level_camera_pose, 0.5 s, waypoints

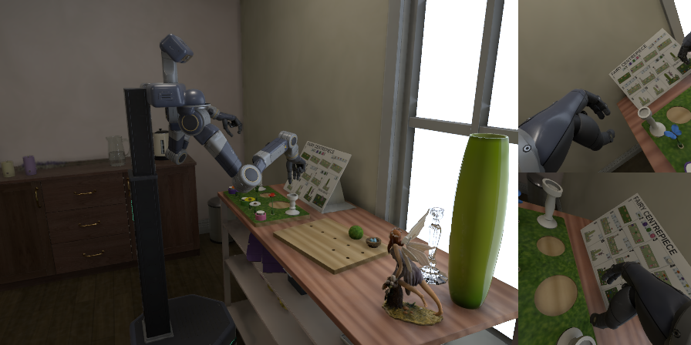R 155 482 1720, 1 100 -3, 43 2 90, 68, tips 15 5 124, 24 88 125, 7 88 125, -10 40 66, -22 39 60. L -137 304 2039, 33 94 8, -91 34 -23, 28, tips 15 -26 124, 23 -68 125, 6 -69 125, -10 -41 66, -21 -39 59. Base. Camera 638, 0 25 97, 100 2 0
R539621680501600497543502590068t500500500i500500500m500500500r500500500l500500500 L466576760533594508409534477028t500500500i500500500m500500500r500500500l500500500 B500500500

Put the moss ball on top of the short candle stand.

R562626638500600498584501554068 Lt500501500l501500499
